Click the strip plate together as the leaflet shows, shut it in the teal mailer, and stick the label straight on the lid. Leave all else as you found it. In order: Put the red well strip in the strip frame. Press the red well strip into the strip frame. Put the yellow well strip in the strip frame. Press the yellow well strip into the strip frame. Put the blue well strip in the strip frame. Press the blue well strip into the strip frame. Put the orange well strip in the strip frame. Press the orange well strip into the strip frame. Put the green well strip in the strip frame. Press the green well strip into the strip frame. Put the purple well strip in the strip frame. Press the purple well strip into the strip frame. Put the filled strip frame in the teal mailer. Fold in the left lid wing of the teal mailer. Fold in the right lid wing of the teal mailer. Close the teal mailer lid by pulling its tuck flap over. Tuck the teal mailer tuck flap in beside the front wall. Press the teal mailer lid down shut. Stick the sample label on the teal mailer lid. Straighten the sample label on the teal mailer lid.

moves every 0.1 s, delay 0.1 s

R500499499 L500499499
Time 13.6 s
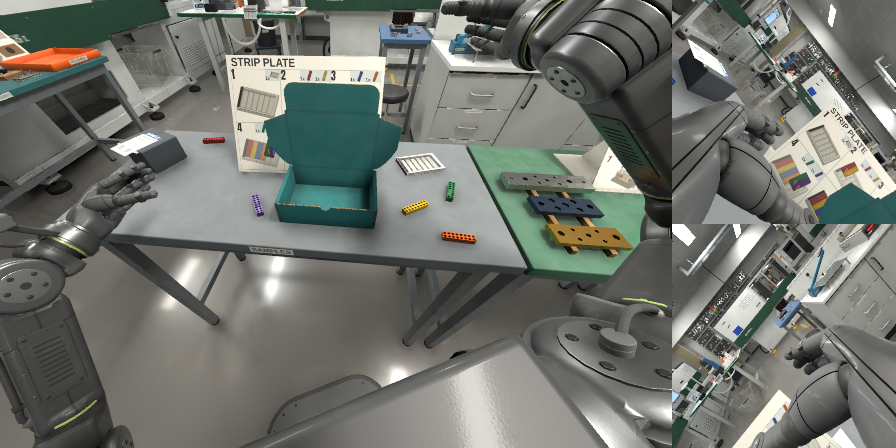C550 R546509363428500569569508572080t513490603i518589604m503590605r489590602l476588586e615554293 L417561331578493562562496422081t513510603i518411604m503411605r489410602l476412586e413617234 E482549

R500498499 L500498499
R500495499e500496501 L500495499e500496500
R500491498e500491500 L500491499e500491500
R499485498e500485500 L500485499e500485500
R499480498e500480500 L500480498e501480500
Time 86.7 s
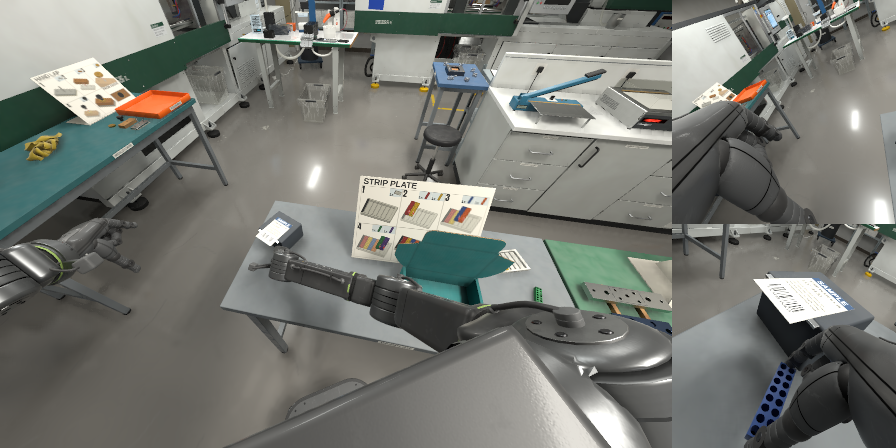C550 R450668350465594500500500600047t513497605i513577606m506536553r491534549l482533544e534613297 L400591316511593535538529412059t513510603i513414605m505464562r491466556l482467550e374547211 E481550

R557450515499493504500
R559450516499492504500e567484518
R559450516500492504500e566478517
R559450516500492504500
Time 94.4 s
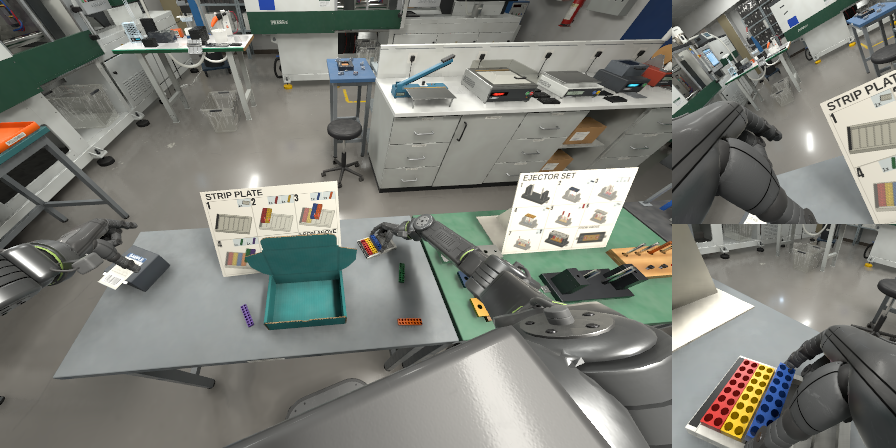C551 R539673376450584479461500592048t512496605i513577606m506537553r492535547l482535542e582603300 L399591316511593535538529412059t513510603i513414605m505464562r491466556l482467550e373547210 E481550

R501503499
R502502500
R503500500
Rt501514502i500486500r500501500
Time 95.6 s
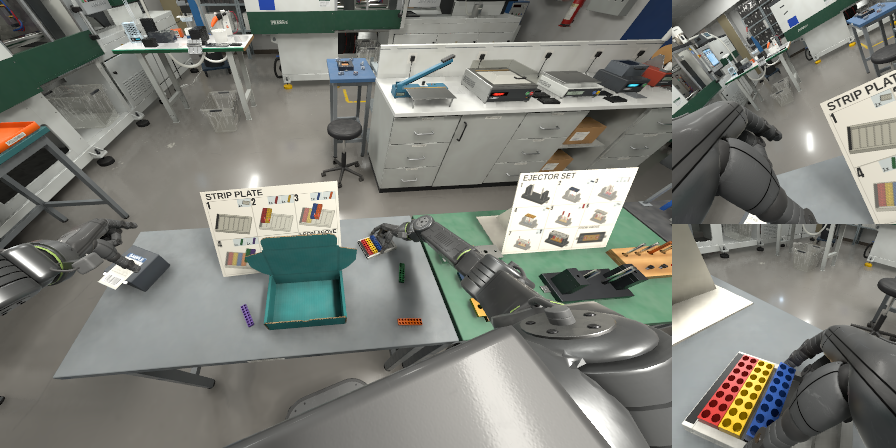C551 R539674377450584479461500592051t513495605i513579606m506537553r492536547l482535542e580603301 L399591316511593535538529412059t513510603i513414605m505464562r491466556l482467550e373547210 E481550

Rt500498499i500502500
R500500499t500497499i500509498m500499504r500498502l500500502
Ri501511497m500500505r500497503l500499503
Rt499497499i500510497m500500506r500500504l501498505
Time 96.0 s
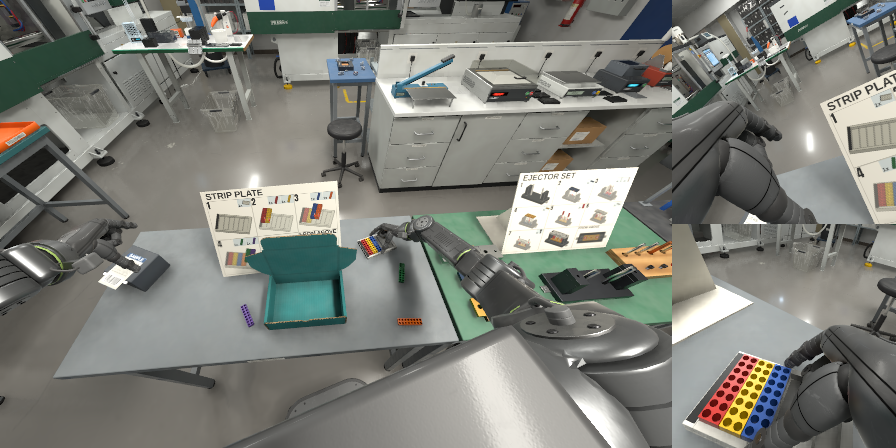C550 R539674377450584479461500592056t513492604i513585605m506537555r492535548l482535543e580603301 L399591316511593535538529412059t513510603i513414605m505464562r491466556l482467550e373547210 E481550

Rt500498499i500503499m500500505r500500503l500499503
Ri500499500m500500504r500500502
Rt500499500m499500503r500500502l500500501
Rr500500502
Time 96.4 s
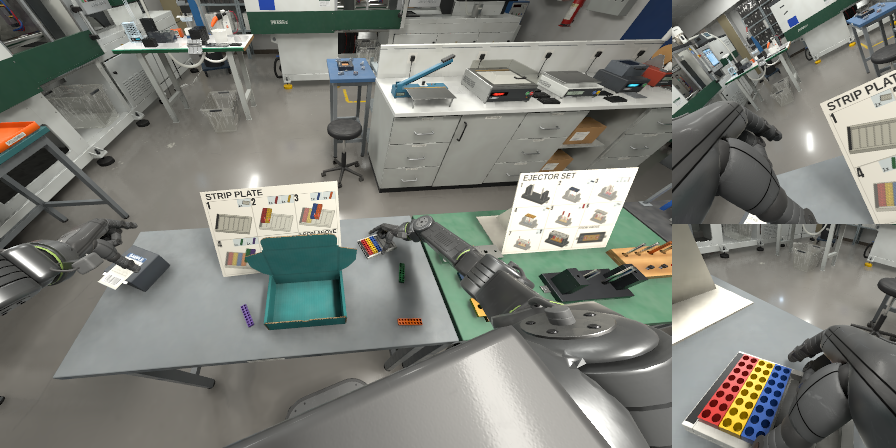C551 R539674377450584479461500592060t513490603i513589604m506537561r492534552l482533547e580603301 L399591316511593535538529412059t513510603i513414605m505464562r491466556l482467550e373547210 E481550

Rm500500501l501500501
Rr500500502l500500501
Rl500500501
Rl500500501
Rr500500501l500500501
hold
Rr500499501
Rl501500501
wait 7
R500497499501500496500
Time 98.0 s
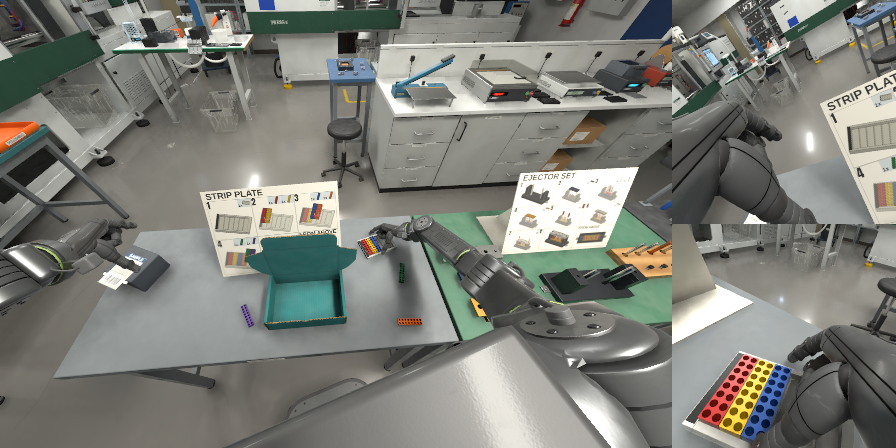C551 R539674377450584479461500592061t513489603i513589603m505537562r492533556l482533550e580603301 L399591316511593535538529412059t513510603i513414605m505464562r491466556l482467550e373547210 E481550

R500492499504501489500
R500488496506501484500
R500486491506500483500
R503487480503499485500
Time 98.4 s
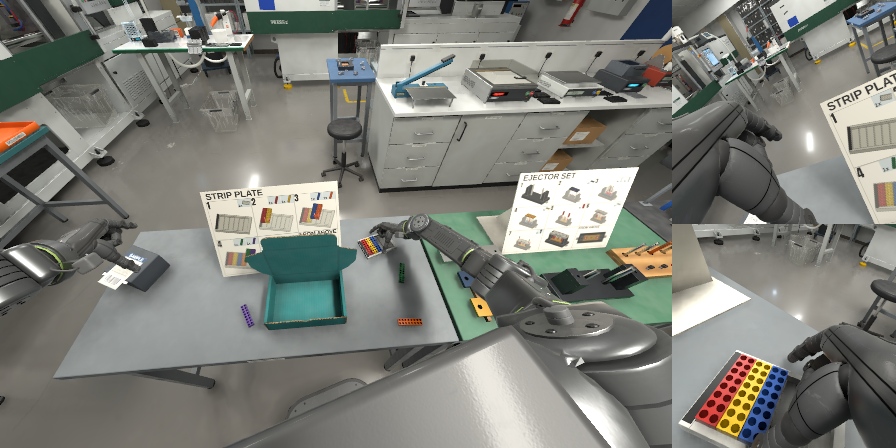C551 R540673377459590482462501593061t513489603i513589603m505537562r492533556l482533550e584602300 L399591316511593535538529412059t513510603i513414605m505464562r491466556l482467550e373547210 E481550

R507489469499497490500
R510494465496497494500
R509501470495497497500
R507510479
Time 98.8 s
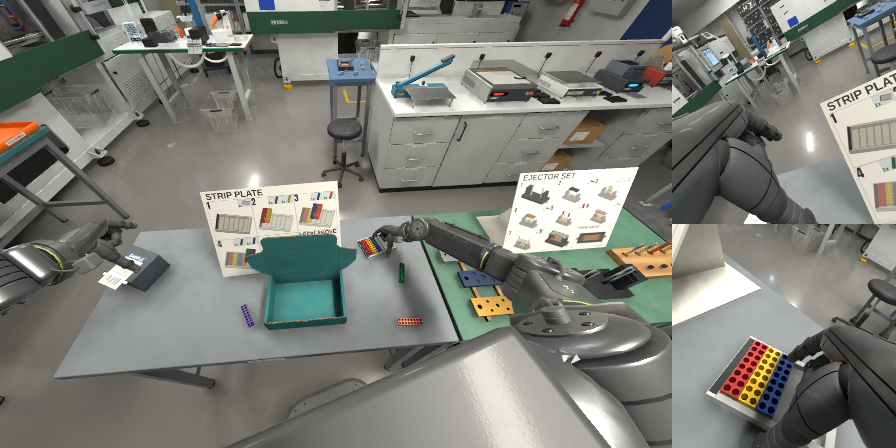C550 R542670369470594482460505592061t513489603i513589603m505537562r492533556l482533550e594596297 L399591316511593535538529412059t513510603i513414605m505464562r491466556l482467550e373547210 E481550

R504516488
R501518494
R500516497
R500514497
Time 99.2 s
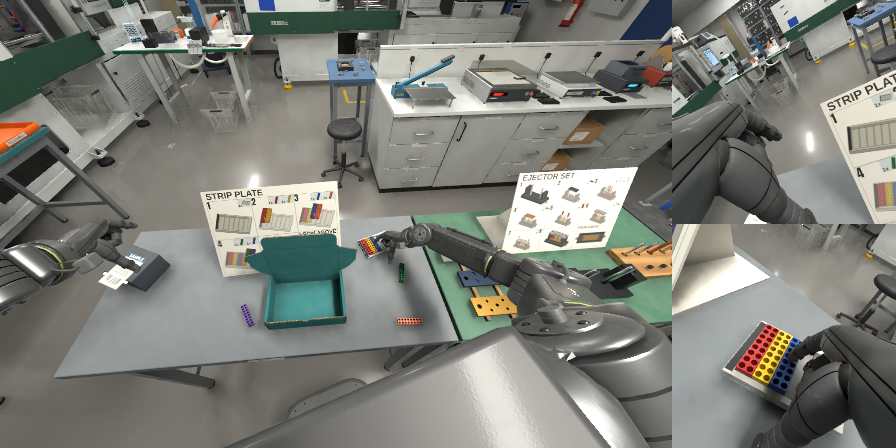C550 R543673366471594480459506591061t513489603i514590603m505537562r492533556l482533550e596596296 L399591316511593535538529412059t513510603i513414605m505464562r491466556l482467550e373547211 E481550

R499507498i498497501
R499496500e504493505
R499482501i498495502
R500476500i498494502
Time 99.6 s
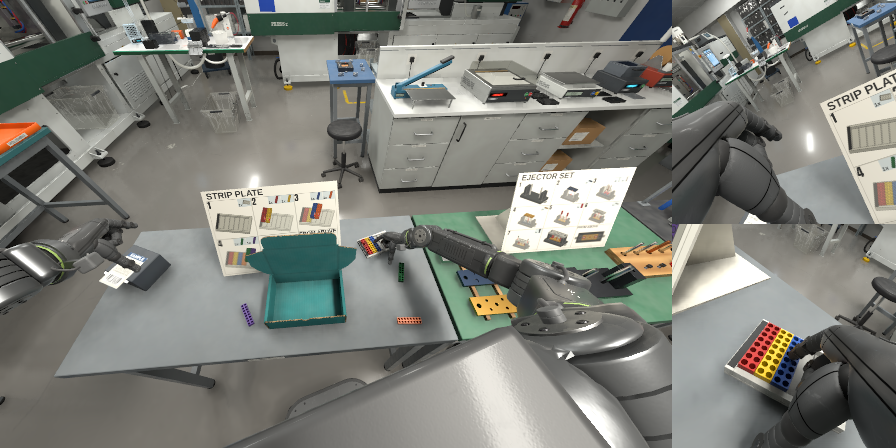C550 R543673366470594481459506591062t513489603i513591603m505537562r492533556l482533550e596596295 L399591316511593535538529412059t513510603i513414605m505464562r491466556l482467550e373547212 E481550

R500478499498500499500
R501486497i501500500
hold
Ri501502499
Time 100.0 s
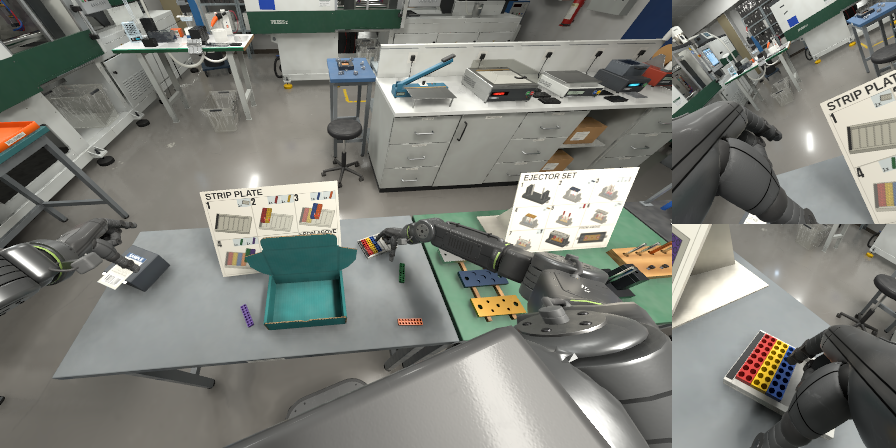C550 R543667365471594479459508591060t513489603i513587604m505537562r492533556l482533550e599591295 L399591316511593535538529412059t513510603i513414605m505464562r491466556l482467550e373547210 E481550

R500499500
hold
hold
hold
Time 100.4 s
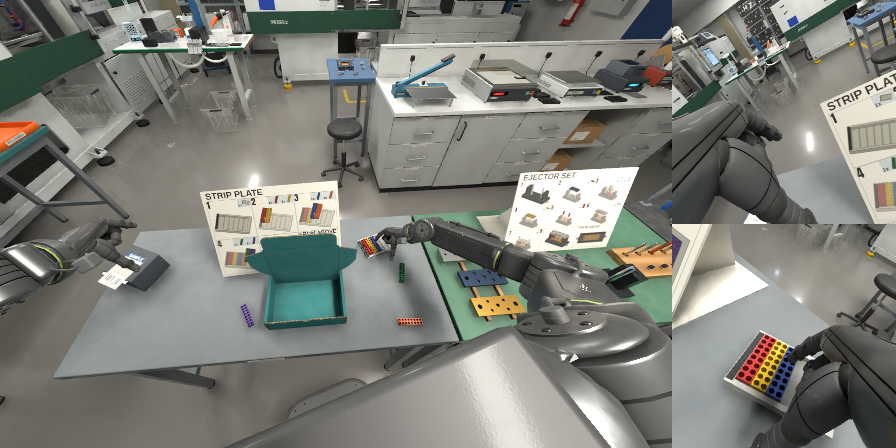C551 R543667365472593479459509591060t513489603i513588603m505537562r492533556l482533550e599591295 L399591316511593535538529412059t513510603i513414605m505464562r491466556l482467550e373547210 E481550

hold
hold
hold
hold
hold
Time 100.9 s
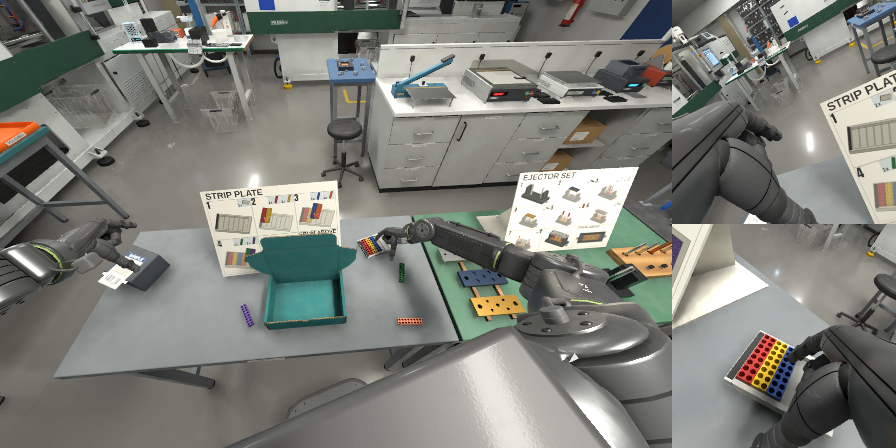C550 R543667365472593479459508591060t513489603i513589603m505537562r492533556l482533550e599591296 L399591316511593535538529412059t513510603i513414605m505464562r491466556l482467550e373547211 E481550

hold
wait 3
R501494493501496498500
R502487486503492497500
R504479476505487495500
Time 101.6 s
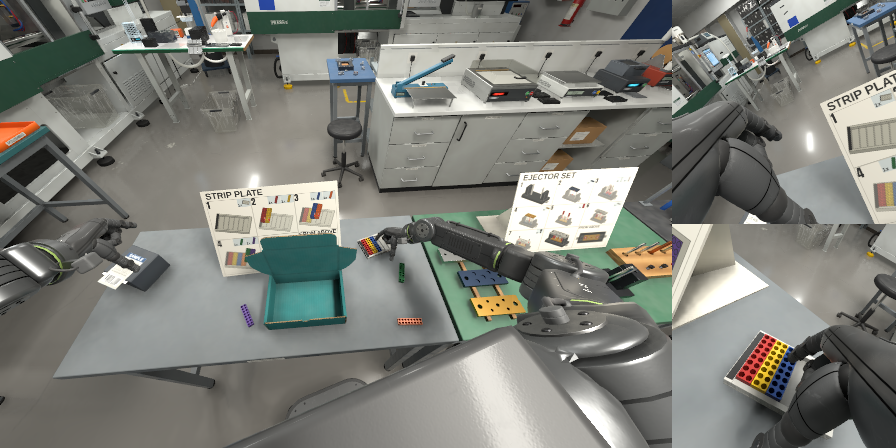C550 R543667364472594479459508591060t513489603i513589603m505537562r492533556l482533550e600591295 L399591316511593535538529412059t513510603i513414605m505464562r491466556l482467550e373547210 E481550

R505473469507483493500
R506470465507480492500
R506469462508478491500
R506472461508478492500
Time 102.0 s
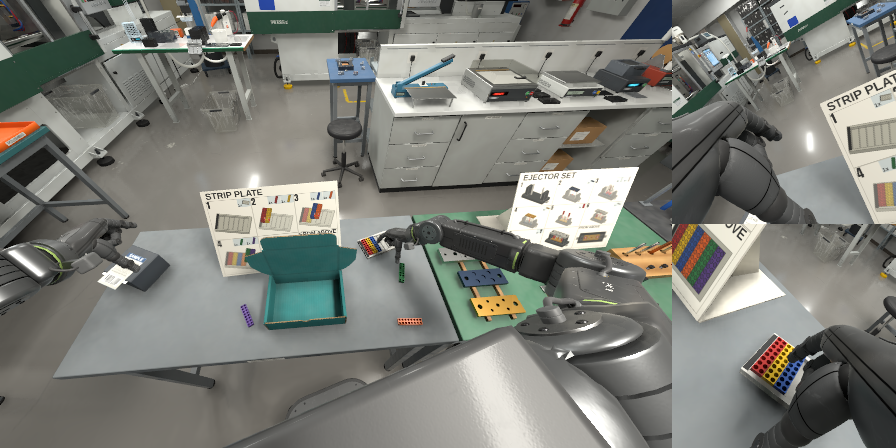C550 R545660357482596481446506584061t513489603i513589603m505537562r492533556l482533550e607584293 L399591316511593535538529412059t513510603i513414605m505464562r491466556l482467550e373547210 E481550

R506475459508478492500
R507480457508478493500
R507485455509478493500
R508490453509478494500
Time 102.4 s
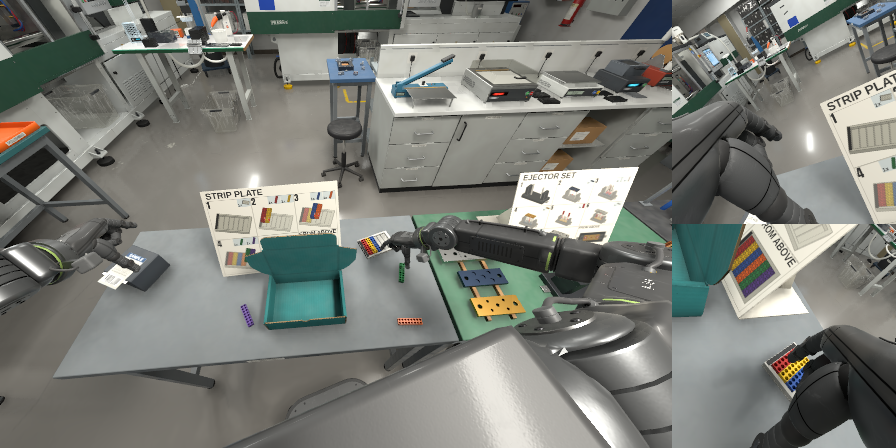C550 R547652346494599488429504570061t513489603i513589603m505537562r492533556l482533550e614573289 L399591316511593535538529412059t513510603i513414605m505464562r491466556l482467550e373547211 E481550

R508494451510478495500
R508498450510478495500
R509502451510478495500
R509506452510478496500
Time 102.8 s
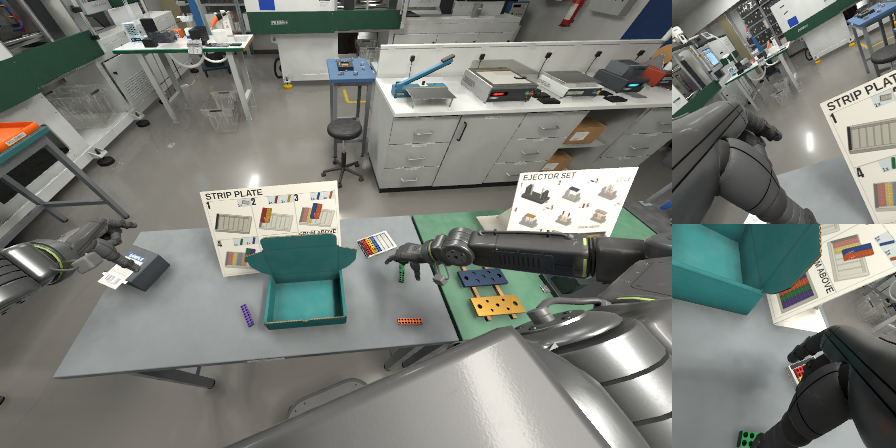C550 R550650332502600498415503553061t513489603i513589603m505537562r492533556l482533550e618562286 L399591316511593535538529412059t513510603i513414605m505464562r491466556l482467550e373547211 E481550

R508509452511478497500
R508513453511478498500
R508517454511478498500
R508519457510479499500
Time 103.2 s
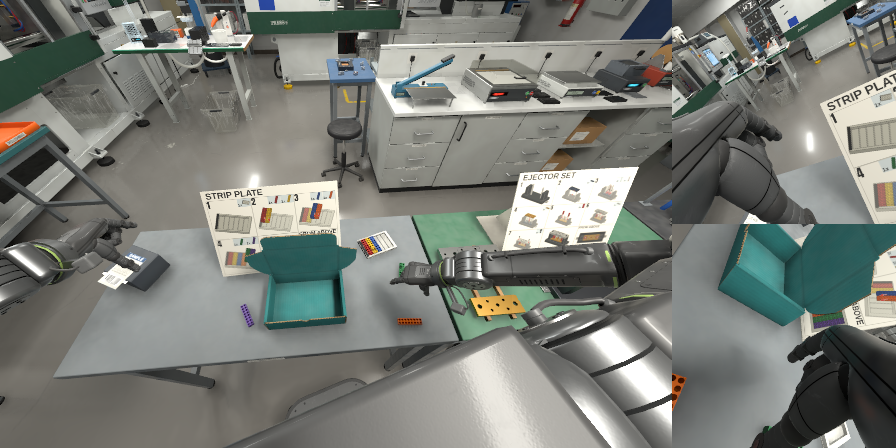C550 R553652319505599511405501532061t513489603i513589603m505537562r492533556l482533550e620556284 L399591316511593535538529412059t513510603i513414605m505464562r491466556l482467550e373547211 E481550

R508519460509480499500
R507518463508482500500
R507517467508483500500
R506514473506487500500
